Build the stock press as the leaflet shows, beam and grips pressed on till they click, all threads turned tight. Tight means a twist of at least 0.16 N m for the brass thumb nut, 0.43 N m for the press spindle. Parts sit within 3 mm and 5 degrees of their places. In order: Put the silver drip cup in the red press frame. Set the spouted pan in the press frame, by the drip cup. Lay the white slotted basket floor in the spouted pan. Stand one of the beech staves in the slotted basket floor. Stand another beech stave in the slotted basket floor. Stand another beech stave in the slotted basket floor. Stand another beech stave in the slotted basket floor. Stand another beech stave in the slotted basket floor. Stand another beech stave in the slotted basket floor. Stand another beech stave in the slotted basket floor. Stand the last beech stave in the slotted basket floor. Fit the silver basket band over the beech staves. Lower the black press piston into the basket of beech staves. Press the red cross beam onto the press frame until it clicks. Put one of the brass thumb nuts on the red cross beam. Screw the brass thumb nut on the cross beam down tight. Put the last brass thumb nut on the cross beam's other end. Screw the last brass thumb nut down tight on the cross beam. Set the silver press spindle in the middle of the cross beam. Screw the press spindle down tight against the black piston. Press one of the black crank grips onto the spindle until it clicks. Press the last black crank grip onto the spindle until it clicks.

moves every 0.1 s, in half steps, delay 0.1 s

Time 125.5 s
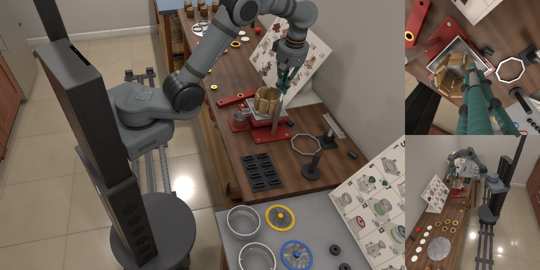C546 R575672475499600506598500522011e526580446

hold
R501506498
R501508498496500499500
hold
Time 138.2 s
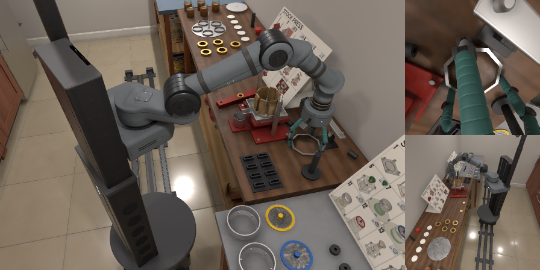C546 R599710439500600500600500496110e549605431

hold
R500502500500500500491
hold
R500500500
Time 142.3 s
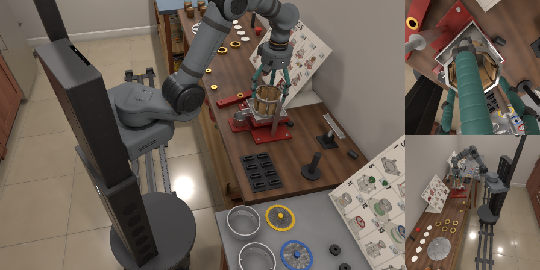C546 R563675473500600500598500522109e518576445

R500504500
hold
hold
R500500500
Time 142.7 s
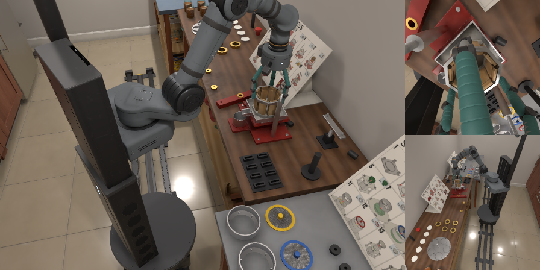C546 R563676473500600500598500521109e518576446

R500500500500500500511
hold
hold
hold
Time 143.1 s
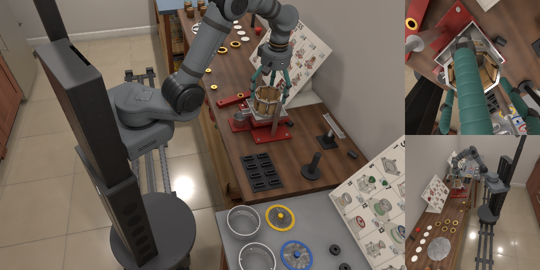C546 R563676473500600500598500521120e518576446

hold
R500490500
R500478497
R506470484
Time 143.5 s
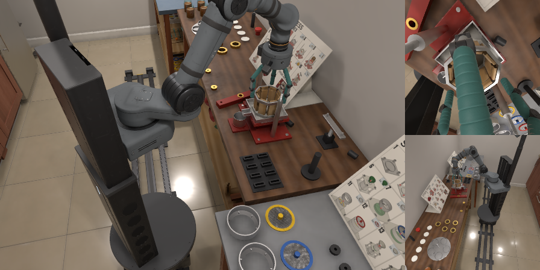C546 R563675473500600500598500521120e518576445

R514472465
R527480436
R536486413500498500460
R539492403500498500460
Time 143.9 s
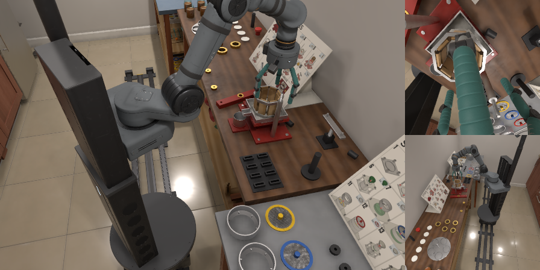C546 R567669463500600500598500521120e517574441

R540496398500500500460
R540500398500500500460
R542502400500498500460
R542502400499498502460
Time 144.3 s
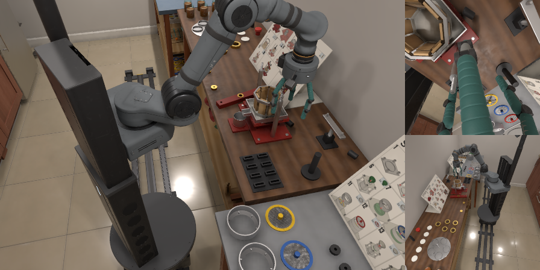C546 R576669442500600501597500522096e521576430

R543504398497500500460
R545508399498500499461
R543510401
R542514412
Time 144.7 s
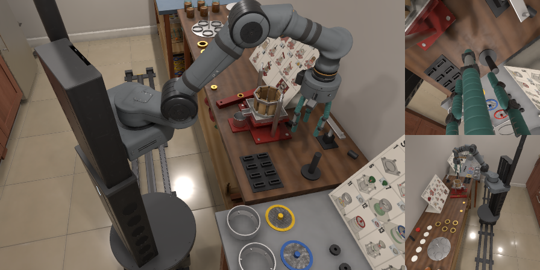C546 R585670420499600500597501523060e528581419

R539520428
R531528456498498499500
R525534479
R518534494
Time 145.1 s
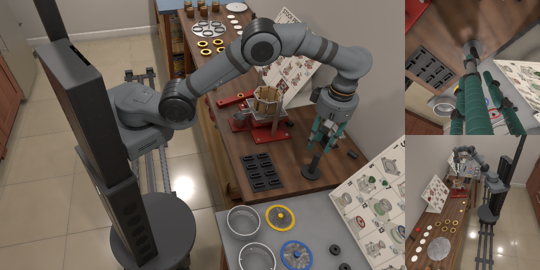C546 R593675407499600500597501524044e536588412

R510530501
R504518501
hold
hold
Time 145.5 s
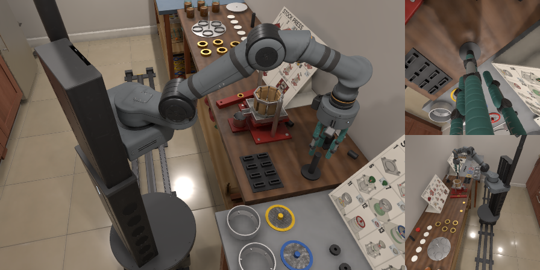C546 R595680406499600500597501524044e539592411

hold
R500508500
R500516500
R500530500
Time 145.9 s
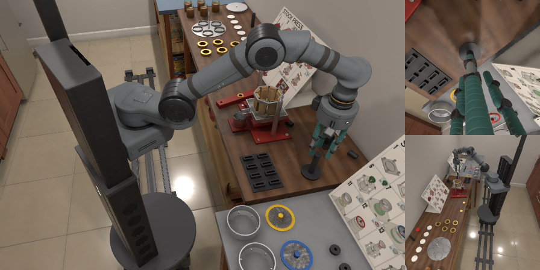C546 R595681406500600500597500524044e538592411

R502538501
R502534501
R500522500
R498510499
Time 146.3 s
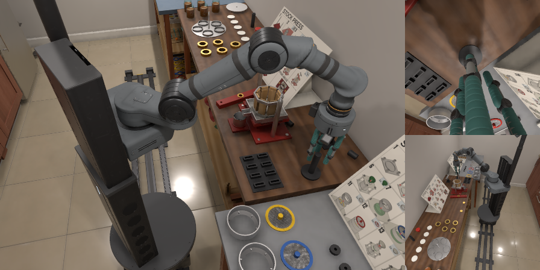C546 R595688407499600500597501524044e540594411

hold
R500500500
R500500500500500500471
hold
hold
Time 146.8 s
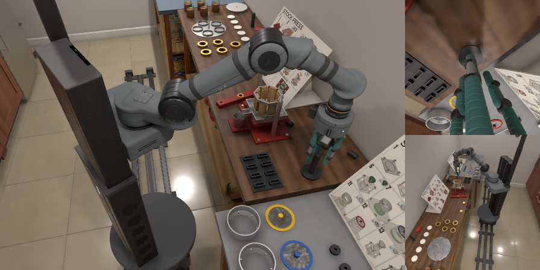C546 R595689407500600500597500524042e540594411

hold
hold
hold
hold
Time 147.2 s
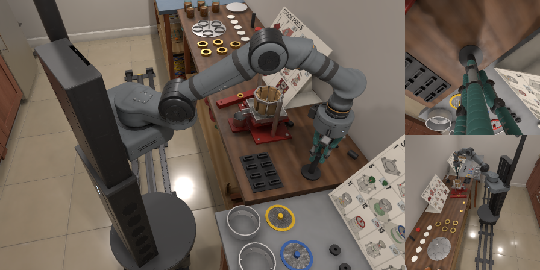C546 R595689407500600500597501524021e540594411

hold
R500498500500500500490
R500488500
R502472501
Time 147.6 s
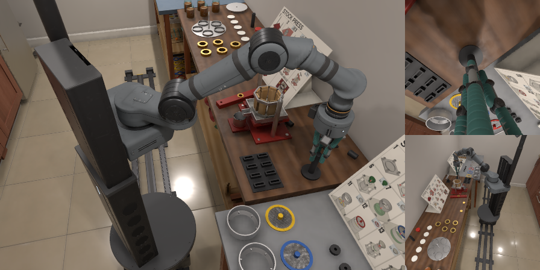C546 R595689407499600500597501524021e540594411

R500448503
R499424504
R499406510
R499400517
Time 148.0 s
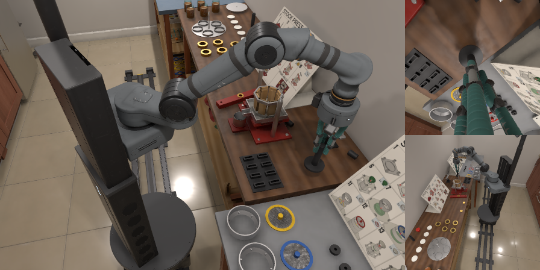C546 R595676407500600500597500524020e538591412

R498400530
R498404543
R495416559
R494430573500502500500
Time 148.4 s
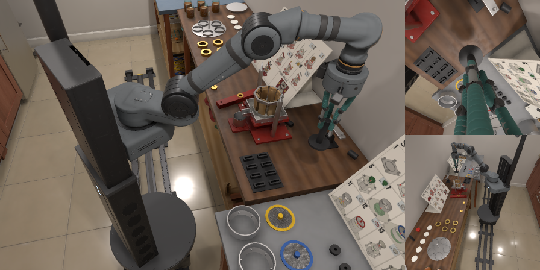C546 R595654414500600500597500524020e536587416

R493450590
R492470600
R490486606
R485496605
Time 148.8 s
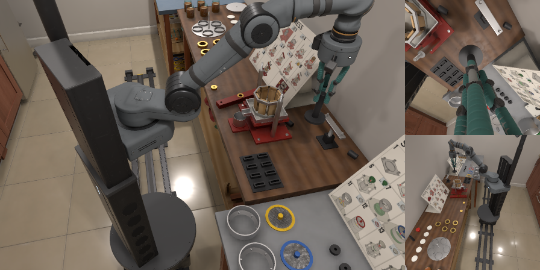C546 R593645434500600500597500523020e536586428

R478500604500502500500
R471500601e480490546
R458498595
R442498585502502501500
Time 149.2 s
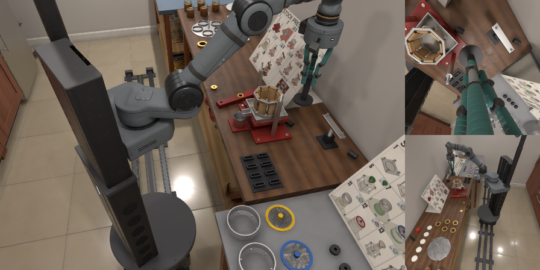C546 R588645456500600499598500522020e533583440

R424500569
R413502555
R416510539
R427518528
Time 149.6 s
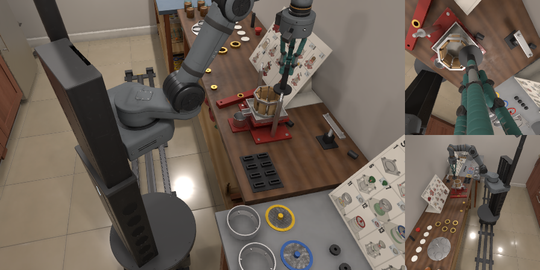C546 R571645470501600499598499521020e520576444

R455524517
R480524509
R495516503
hold
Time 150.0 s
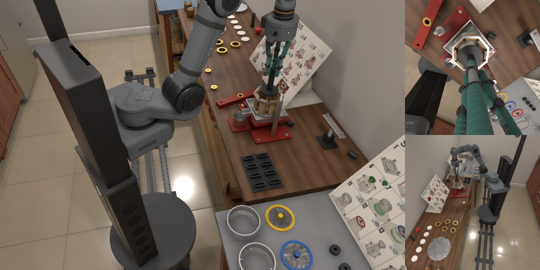C546 R563650474500600500598500521020e513572443

hold
hold
R501510498
R501522498
R500538500
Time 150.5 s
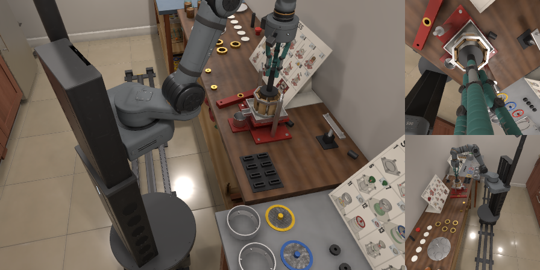C546 R563651473500600500598500521020e513572443

R500550500
R498558499
R498558499
R500548500
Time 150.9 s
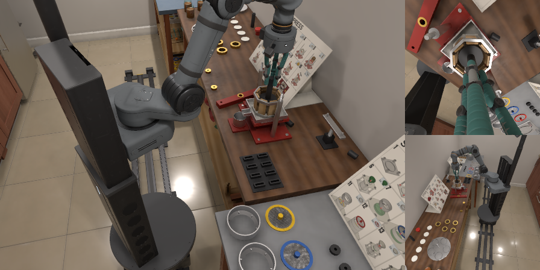C546 R563662473500600499598501521020e515574443

R500536500
R500528500
R500522500
R499512502
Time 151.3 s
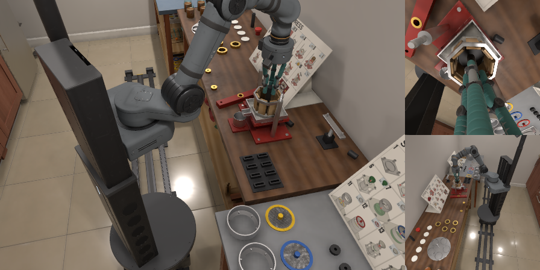C546 R563671473500600500598500521020e517575444

hold
R500500500
hold
hold
hold
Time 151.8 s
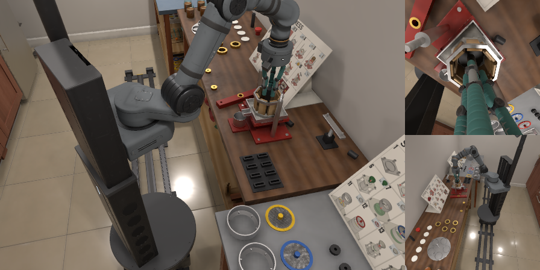C546 R563672473500600500598500521020e517576444

hold
hold
R500500500500500500513
hold
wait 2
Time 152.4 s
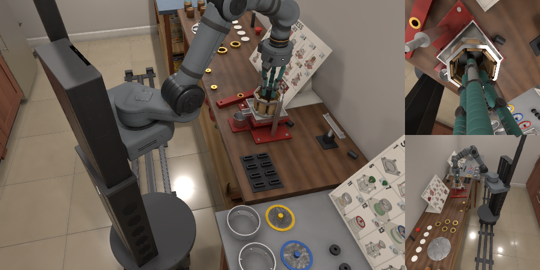C546 R563672473500600500598500521030e517576444

R500498500
R500488500
R500474500
R496462499500502500500
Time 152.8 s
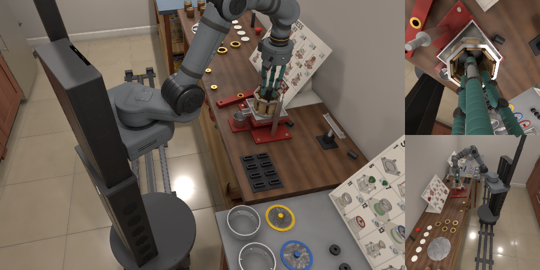C546 R563671473500600500598500521034e517575444

R490458497500504500500
R468470492500512500500
R442486488500522500536e456480471
R418504483500530500500
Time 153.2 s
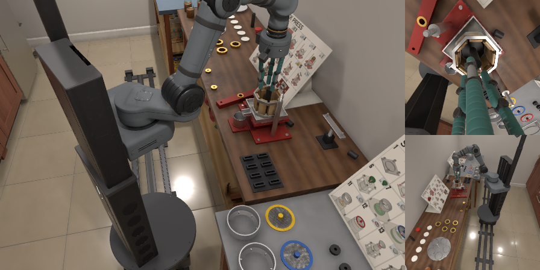C546 R558664472500600500599500515034e512572442

R404516480500534500500
R412524487499536502500
R424528497500538503500
R444528511500538503500
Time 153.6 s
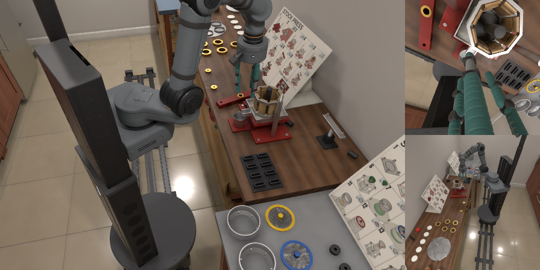C546 R539667469501600500599499489057e500568435

R459528521500538503500
R474528531500536503500
R485528540500536500500
R497526547500538500500
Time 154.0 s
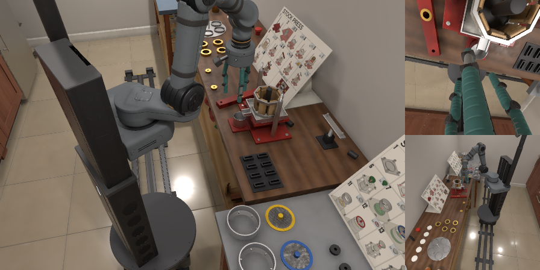C546 R532673474500600500593500462070e497567437

R505528551500538500500
R512528554502538501500
R517528558502536501500
R520528561501536498500
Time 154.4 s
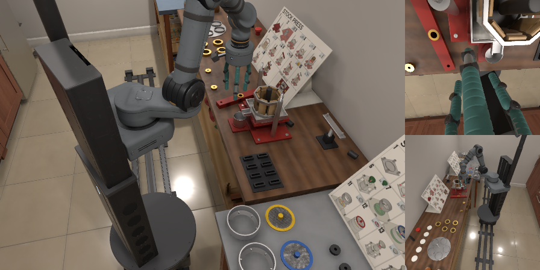C546 R533679485499600500578500438070e502569448

R521532562501536498500
R523538563501536498500
R523544560501536498500
R521554554501534498500
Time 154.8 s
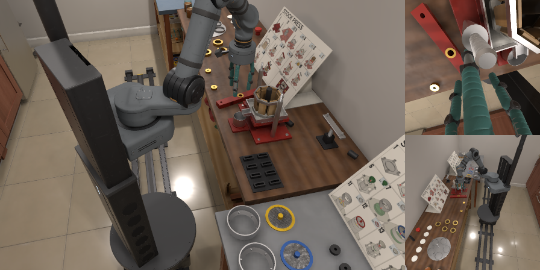C546 R537687499499600499558500419070e509575462

R517558545501528498500
R511550527501516498500
R504534511
R500516500
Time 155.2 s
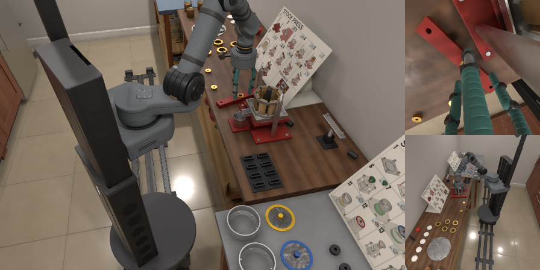C546 R540698507499600499544499410070e515582473

hold
hold
hold
R500508500
R500516500
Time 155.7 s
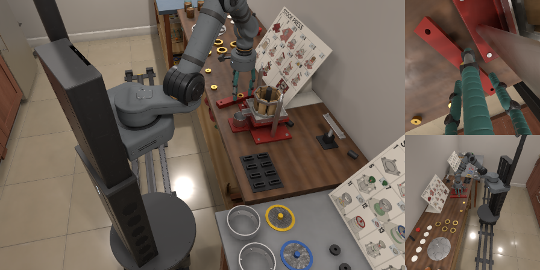C546 R540699507500600500544500410070e516583474

R502528501
R502536501
R500532500
R500520500
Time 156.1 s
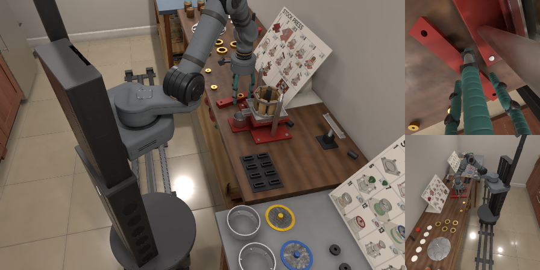C546 R540705507500600500544500410070e518586477

R500510500
hold
R500500500
hold
